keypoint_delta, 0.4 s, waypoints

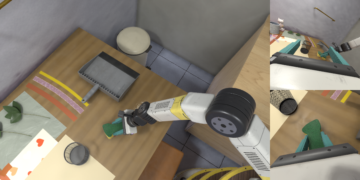R -54 998 215, -56 83 -7, -14 0 99, 46. L -44 778 -159, -52 7 85, 83 -20 52, 110. Camera 1026, 4 92 40, 100 -4 0

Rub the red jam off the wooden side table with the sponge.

R496502509501500503502500494 L500500500
